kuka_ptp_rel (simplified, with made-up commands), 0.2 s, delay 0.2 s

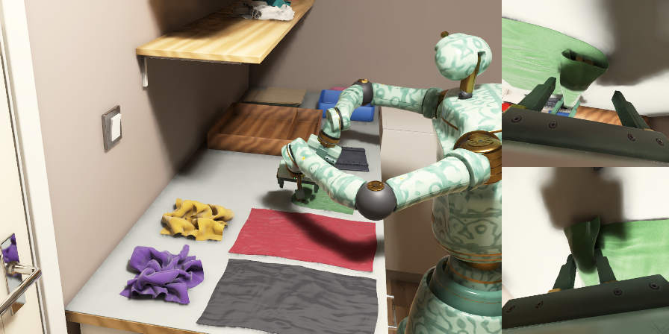R joints 105 25 -94 106 100 -102 27, 556 -73 23, 35 -2 -94, -94 5 -35, 31. L joints 90 37 -76 89 127 -75 -27, 581 70 38, 0 -65 -76, 100 -3 3, 96. Torso joints 193. Base. Camera 466 1579 740, 16 -91 -39, -98 -19 3

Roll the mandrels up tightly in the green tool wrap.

R: GRIP(30.9)
L: PTP_REL {A1 -2.43, A2 -0.10, A3 2.13, A4 -1.51, A5 2.91, A6 0.49, A7 -4.05}
L: GRIP(101.8)
